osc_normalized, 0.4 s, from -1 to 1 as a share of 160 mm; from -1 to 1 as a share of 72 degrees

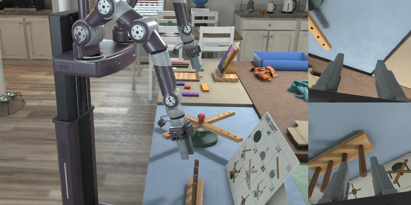R 503 -272 138, 30 -6 -95, 18 98 -1, 38. L 387 378 309, 27 16 -95, -50 87 1, 54. Base. Camera 784 -1507 808, -30 89 -34, 95 32 0

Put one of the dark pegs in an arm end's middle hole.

[0.062, -0.002, -0.093, 0.000, 0.000, 0.007, 0.20, 0.000, 0.000, 0.000, 0.000, 0.000, 0.000, -0.16, 0.000, 0.000, 0.000]
